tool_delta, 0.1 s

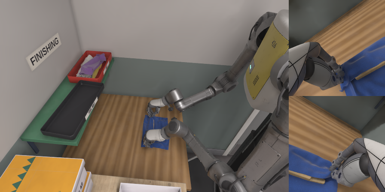R 86 846 757, -11 99 -4, -95 -9 29, 0, tips 18 49 132, 27 59 136, 6 54 133, -12 52 132. L 69 846 544, -7 100 7, 99 8 -11, 0, tips 18 -45 134, 26 -56 136, 6 -54 135, -12 -56 132. Base. Camera 885, 3 66 75, 100 -4 0

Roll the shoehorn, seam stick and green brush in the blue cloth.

Rt501514494i496486495m500498499r500500500 L500502501498500500501t499504500i500497500m500497500r500499500 B500500500
